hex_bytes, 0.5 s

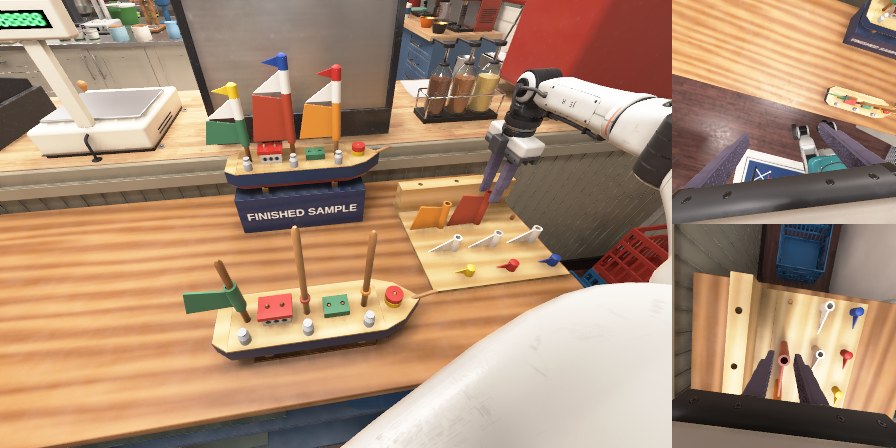R 401 439 575, 3 100 0, 15 0 -99, 36. L -422 33 81, 0 100 0, 84 0 53, 128. Base. Head -32 44. Camera 550, 0 69 72, 100 0 0

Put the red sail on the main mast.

800801919800800800B82800800800800800800000800800800800800
